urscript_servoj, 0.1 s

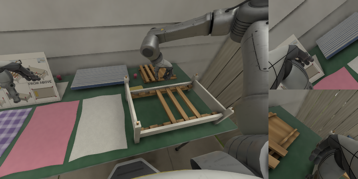R joints 104 60 -104 99 -92 100 -36, 568 -285 122, -1 0 -100, 0 -100 0, 33, tips 15 26 134, 25 75 136, 7 75 135, -11 76 131. L joints 41 97 -17 121 -95 76 -138, 492 353 232, 0 0 -100, -100 0 0, 104, tips 9 10 133, 25 -112 135, 6 -113 135, -11 -113 131. Torso joints 568. Base. Head -12 46. Camera 133 -16 508, 68 -14 -72, -21 -98 0
servoj([1.8066, 1.0440, -1.8101, 1.7250, -1.6049, 1.7531, -0.6324]) # right
rq_move(173) # right
set_thumb([0.015, 0.026, 0.134]) # right
set_index([0.025, 0.075, 0.136]) # right
set_middle([0.007, 0.075, 0.135]) # right
set_ring([-0.011, 0.076, 0.131]) # right
servoj([0.7206, 1.6920, -0.3045, 2.1075, -1.6511, 1.3214, -2.4085]) # left
rq_move(0) # left
set_thumb([0.009, 0.010, 0.133]) # left
set_index([0.025, -0.112, 0.135]) # left
set_middle([0.006, -0.113, 0.135]) # left
set_ring([-0.011, -0.113, 0.131]) # left
set_torso([0.568])
set_base([0.000, 0.000, 0.0000])
set_head([-0.2084, 0.8017])

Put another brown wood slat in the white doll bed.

servoj([1.7948, 1.0027, -1.8261, 1.5662, -1.6269, 1.7254, -0.7384]) # right
rq_move(174) # right
set_thumb([0.014, 0.026, 0.134]) # right
set_index([0.025, 0.076, 0.135]) # right
servoj([0.7187, 1.6924, -0.3046, 2.1073, -1.6508, 1.3198, -2.4091]) # left
set_head([-0.2072, 0.8017])
